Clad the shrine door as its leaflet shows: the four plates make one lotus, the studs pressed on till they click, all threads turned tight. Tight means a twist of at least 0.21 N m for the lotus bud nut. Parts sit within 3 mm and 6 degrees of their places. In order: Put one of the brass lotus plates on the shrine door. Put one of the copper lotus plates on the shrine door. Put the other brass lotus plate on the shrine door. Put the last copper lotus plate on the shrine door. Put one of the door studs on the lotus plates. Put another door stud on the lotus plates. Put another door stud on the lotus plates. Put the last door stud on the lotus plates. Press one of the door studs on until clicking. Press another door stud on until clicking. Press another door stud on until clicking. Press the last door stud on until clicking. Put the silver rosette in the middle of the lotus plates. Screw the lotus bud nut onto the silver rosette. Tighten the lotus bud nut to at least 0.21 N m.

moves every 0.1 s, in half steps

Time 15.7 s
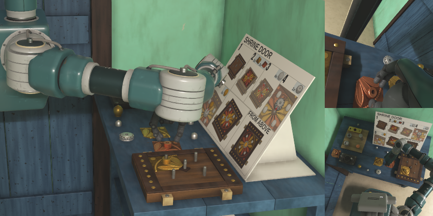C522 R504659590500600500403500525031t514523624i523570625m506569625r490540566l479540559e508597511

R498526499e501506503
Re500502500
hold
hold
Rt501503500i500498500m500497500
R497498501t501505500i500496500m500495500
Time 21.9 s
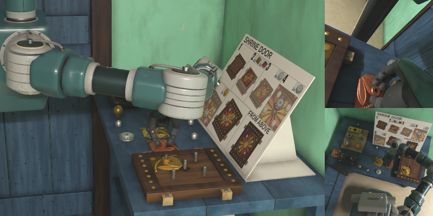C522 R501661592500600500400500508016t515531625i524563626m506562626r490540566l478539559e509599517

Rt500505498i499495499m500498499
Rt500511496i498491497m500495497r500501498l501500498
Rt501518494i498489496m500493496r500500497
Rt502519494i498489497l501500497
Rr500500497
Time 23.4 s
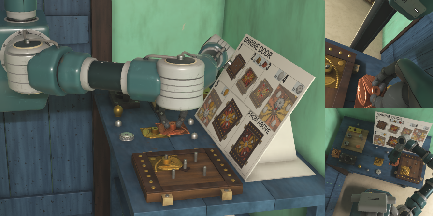C522 R508643581500600500400500508013t515532624i524561626m506560625r490541557l478541552e507590507

R554494409r499502499l500501499
R550500418
R542506432
R533510445
R517506468498502499500
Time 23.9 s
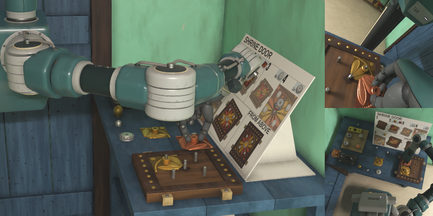C522 R521644561500600501400500509013t515532624i524561626m506560625r490542556l478542551e502591496

hold
hold
hold
hold
R498510504e501496503
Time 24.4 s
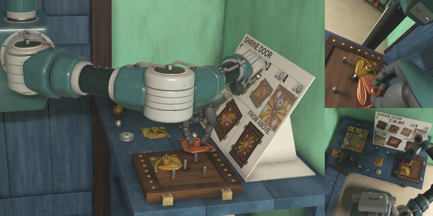C522 R522644560500600500400500510013t515532624i524561626m506560625r490542556l478542551e502591495

R498518504
R496522503
R497520501
R497518501
R497514501
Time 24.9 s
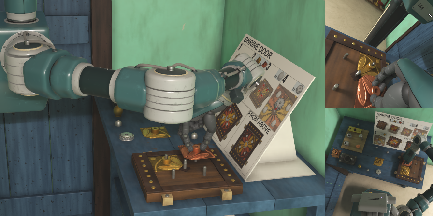C522 R522649560500600500400500510013t515532624i524561626m506560625r490542556l478542551e502592496

R497514501
R497516501i498489496m500494498r500501500
R498516504
R498514504
R497512501
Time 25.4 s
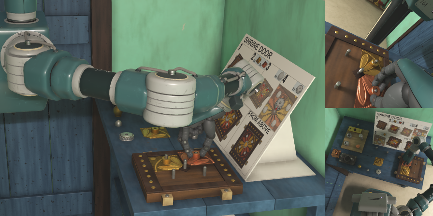C522 R522653560500600500400500510013t515532624i524561626m506560625r490543556l478542551e502594496

R497510501
R497508501
R497506501
R497504501
hold
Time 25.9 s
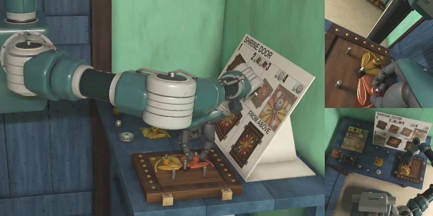C522 R522655560500600500400500510013t515532624i524561626m506560625r490543556l478542551e502595496

hold
R499504502500498500500t501509498i499495499m500497499
Rt500499500i500499500m500499500
Ri500501500m500501500
R497504501t500498500i500502500m500502500
Rt500498500i500503500m500503500
R496498503t500497500i500504500m500503500
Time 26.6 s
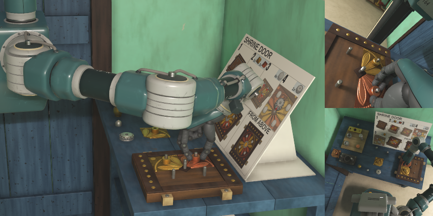C522 R522655560500600500400500509017t515530624i524563626m506563625r490543556l478542551e502595496

R493468512t500492500i500510500m500508500r500498503l500499503
R485436528t500492500i499510500r500499503e504472509
R469430561t500496500i499505500r500498507l501498506e512466527
R453448593i499500500r500500504l500499504e521478548
R444476611t500501500i500498500r500499503l500500503e526492565
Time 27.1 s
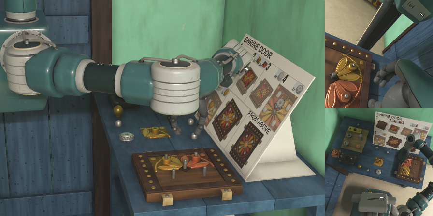C522 R515643574500600500400500509032t515523625i523571626m506570625r490541562l478540556e505590502

R443490617r500500502l500500502e527496576
R440500618500498500500r500500502e526502582
R441500616r500500502e522502589
R443508612r500500502l501500501e516506587
R448518604e511512588
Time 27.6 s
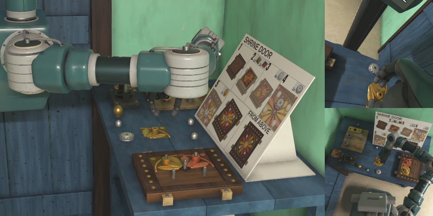C522 R500643603500600499400500508031t515523624i524570626m506570625r490541565l478540558e511590524

R458526584r500499501e506516572
R467538560r500499501l500499501e503526552
R483524532e501516528
R492512511e501508510
hold
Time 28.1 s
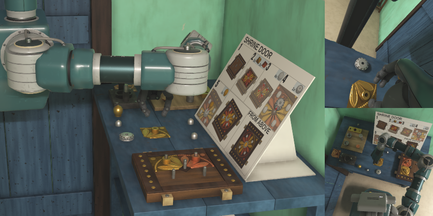C522 R495649614500600500400500508031t515523624i524570626m506570625r490540566l478539559e511593536

hold
R499518502
R499538502
R500548500
R500544500
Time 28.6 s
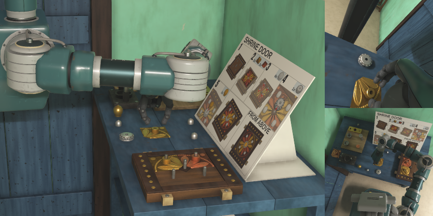C522 R495656614500600500400500508031t515523624i524570626m506570625r490540566l478539559e511597536

R497536501e499512502
R497526501
R497514501
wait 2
Rt500503500i500496500m501497500
Rt500505500i500494500m501495500
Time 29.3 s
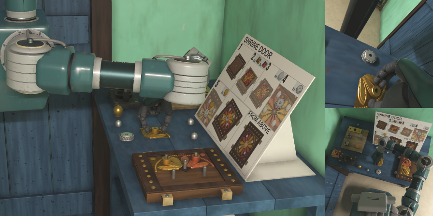C522 R495661614500600500400500508030t515524624i524570626m506570625r490540566l478539559e511599537

Rt500505500i500494500
R499502502t500505500i500494500m500495500
Rt500505500i500494500m500495500
Ri500493500m500495500
Rt500505500i500498499m500495500
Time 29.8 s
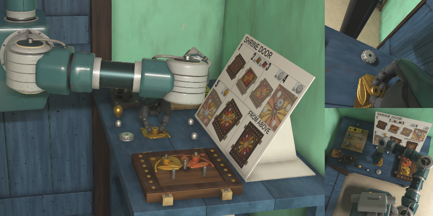C522 R495661614500600500400500508016t515530625i524562626m507562626r490540566l478539559e511599537

Rt500502500i499496499m500499500
Rt500509497i499494498m499497498r500500499l501500499
Rt501515495i498490497m499494497r500500497l501500497
Rt502518493i498489496m499492496
Rt502517494r500500497
Ri498489497m500492497r500500497l501501497
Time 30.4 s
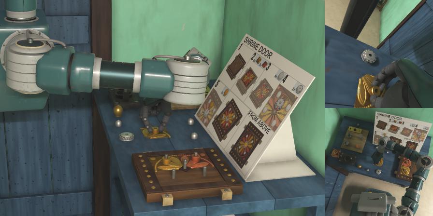C522 R495661614500600500400500508013t515532624i524561626m506560625r490540563l479539557e511599537

Rt502517495m500493497
Rr500500497
Rr500500497l500500498
hold
hold
Rt502518494r500501498l500501498
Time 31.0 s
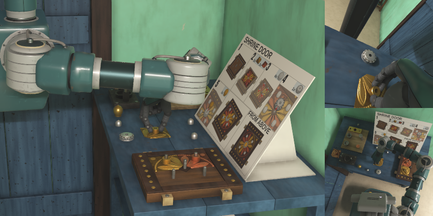C522 R495661614500600500400500508013t515532624i524560626m506560625r490540558l479540552e511599537

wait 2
Rr499501499l500501499
R497500501
R497492501
R498480499r500502499
R501452494501506498500
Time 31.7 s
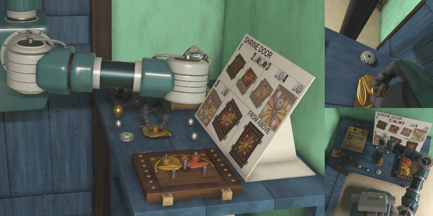C522 R495659613500600500400500508013t515532624i524561626m506560625r490542556l478542551e511598537

R504426484500514500500
R517418457500530500500
R528430429500546500500e488456393
R539456403500562500500e474466360
R544480392500570500500e457484349
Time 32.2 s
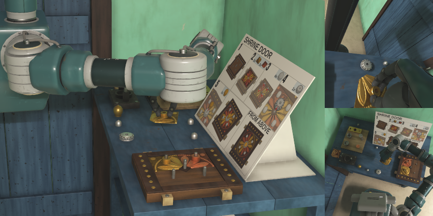C522 R502643597500600500411500545013t515532624i524561626m506560625r490543556l478542551e509589515

R544496390500574500500e445502351
R543500393500576500500e431500360
R542498395500576500500
R543500393500576500500
R544498390500576500500
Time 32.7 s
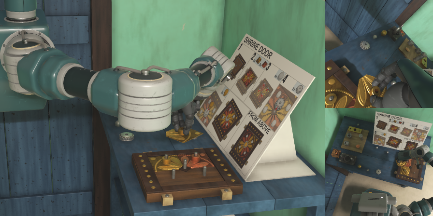C522 R515642569500600500459500591013t515532624i524561626m506560625r490543556l478542551e491589480

R544500390500572500500
R543500393500562500500
R539500400498550499500e426500448
R533504415498536499500
R527506435498522499500
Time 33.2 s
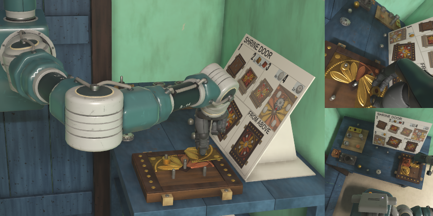C522 R525643543500600500504500600013t515532624i524561626m506560625r490543556l478542551e471590462

R515508465
R504502489
hold
hold
R497498501500500500500
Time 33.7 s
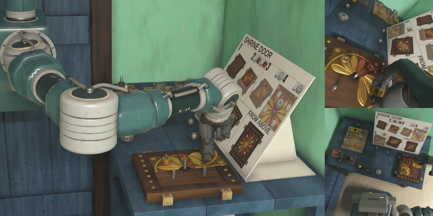C522 R526644540500600500506500600013t515532624i524561626m506560625r490543556l478542551e468591461

R497500501i498488496m500494498
R496506503500502500500
R495514504500504500500
R495520504
R496520503
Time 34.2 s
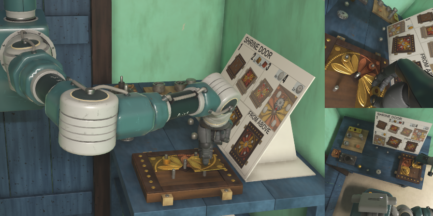C522 R526647541500600500508500600013t515532624i525560626m506561625r490543556l478542551e468591461

R499516502
R499516502
R497516501
R497516501
R497514501
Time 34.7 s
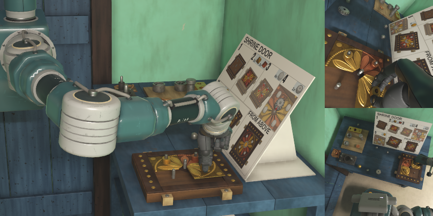C522 R526652541500600500508500600013t515532624i525560626m506561625r490543556l478542551e469592461

R496512503
R496510503
R499510502
R499508502
R497506501
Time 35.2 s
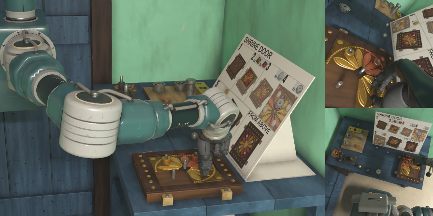C522 R526655541500600500508500600013t515532624i525560626m506561625r490543556l478542551e469593461

hold
R497504501t504517495m500493497
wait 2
R497502501500504500500
R497500501500506500500
R497500501501508498500
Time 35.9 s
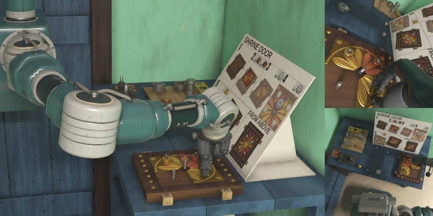C522 R526655541500600500510500599013t515532624i525560626m507561625r490543556l478542551e469593461

R497500501501508498500
R496500503
R496502503500502500500
R497504501
R497502501
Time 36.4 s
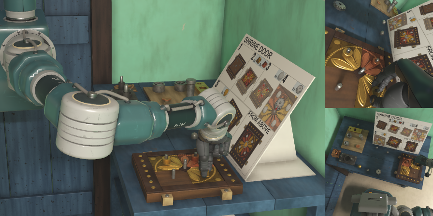C522 R526655541500600500514500599013t515532625i525560626m507560625r490543556l478542551e468593461

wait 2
Rt502509498i498494498m500497499
Rt499500500i500499500m500499500
Rt500499500i500501500m500501500
Rt500499500i500502500m500502500
Rt500498500i500503500m500503500
R497498501t501498500i500503500m500503500
R497474501t500491500i500511500m500508500r500499504l500499503
R499446502t500493500i500511499
R499424502t500496499i499506499r500498507l501498506
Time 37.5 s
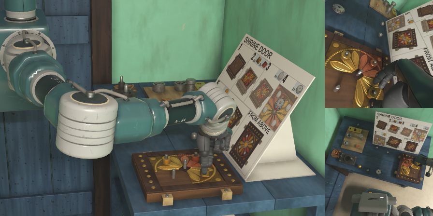C522 R526650541500600500514500599031t515523625i525570626m507568626r490542559l478541553e467592460

R496418503i499500500l500499504
R496424503t500501500r500500503l500500503
R497440501t500501500r500500502l500500502
R497466501r500500502
R497486501
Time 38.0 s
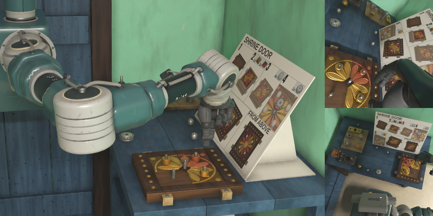C522 R526634541500600500514500599032t515523624i524570626m507570626r490541564l478540558e467590460

Rr500500502l500500501
hold
Rl501500501
B500507500
B499518500
R497498505 B499532500
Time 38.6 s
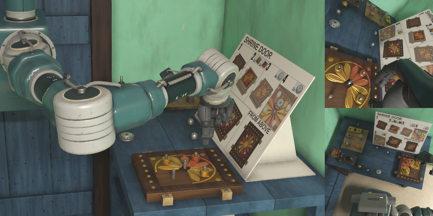C522 R526634542500600500514500599031t515524624i524570626m507570626r490541566l479539559e466590463

B499544500
B499555500
B498562500
B498566500
B498567500
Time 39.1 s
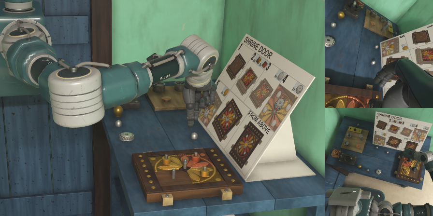C522 R517634570500600500514500599031t515524624i524570626m507570626r490541566l479539559e458590490

B498566500
B498561500
B498554500
B499544500
Rr500499500 B499533500
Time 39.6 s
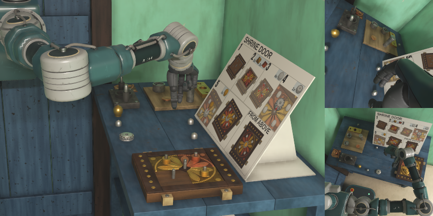C522 R508634599500600500514500599031t515524624i524570626m507570626r490541566l479539559e449590518

B500520500
hold
hold
hold
hold
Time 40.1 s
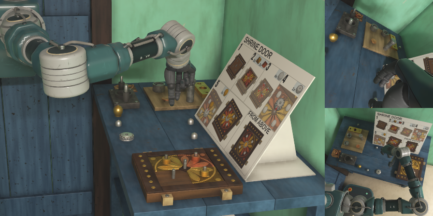C522 R507634603500600500514500599031t515524624i524570626m507570626r490540566l479539559e448590523

hold
hold
hold
hold
R483500539500494500500
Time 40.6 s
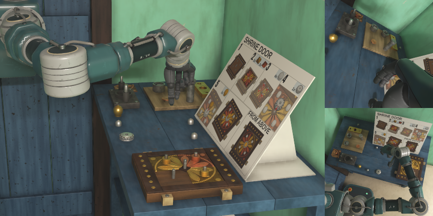C522 R507634604500600500514500599031t515524624i524570626m507570626r490540566l479539559e448590523

R468502578500486500500
R457504611500478500500
R452506620500474500500
R449506627500470500500e576490560
R449506627500466500500e580486571
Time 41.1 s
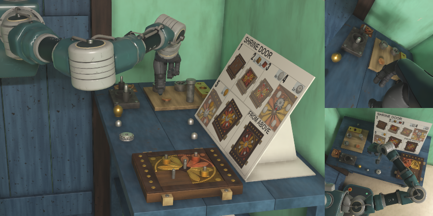C522 R497635630500600499495501600031t515524624i524570626m507570626r490540566l479539559e463589534

R449504627500464500500e583490586
R447506626502462501500e578492595
R449506627503460499500
R450506625501460498500
R449504627500460500500e561504629
